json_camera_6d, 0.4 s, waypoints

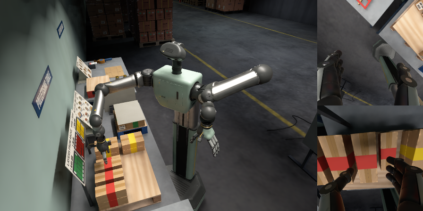R -370 358 1398, 4 84 55, -29 -52 81, 78, tips 0 -49 145, 23 47 147, 0 47 147, -23 47 147. L 251 228 1120, 3 83 55, -81 -30 51, 126, tips 0 76 145, 23 -74 147, 0 -74 147, -23 -74 147. Base. Camera 1364, -3 -84 -55
{"right": {"position": [-0.370, 0.358, 1.398], "rotation": [-0.957, 0.188, -0.222, -0.289, -0.517, 0.806], "gripper": 0.078, "thumb": [0.000, -0.049, 0.145], "index": [0.023, 0.047, 0.147], "middle": [0.000, 0.047, 0.147], "ring": [-0.023, 0.047, 0.147]}, "left": {"position": [0.251, 0.228, 1.120], "rotation": [-0.590, 0.462, -0.662, -0.806, -0.304, 0.507], "gripper": 0.126, "thumb": [0.000, 0.076, 0.145], "index": [0.023, -0.074, 0.147], "middle": [0.000, -0.074, 0.147], "ring": [-0.023, -0.074, 0.147]}, "base": [0.000, 0.000, 0.000]}

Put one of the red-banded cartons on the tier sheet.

{"right": {"position": [-0.363, 0.376, 1.399], "rotation": [-0.954, 0.193, -0.229, -0.297, -0.515, 0.804], "gripper": 0.079, "thumb": [0.000, -0.049, 0.145], "index": [0.023, 0.047, 0.147], "middle": [0.000, 0.047, 0.147], "ring": [-0.023, 0.047, 0.147]}, "left": {"position": [0.252, 0.227, 1.120], "rotation": [-0.590, 0.461, -0.663, -0.806, -0.303, 0.508], "gripper": 0.126, "thumb": [0.000, 0.076, 0.145], "index": [0.023, -0.074, 0.147], "middle": [0.000, -0.074, 0.147], "ring": [-0.023, -0.074, 0.147]}, "base": [0.000, 0.000, 0.000]}
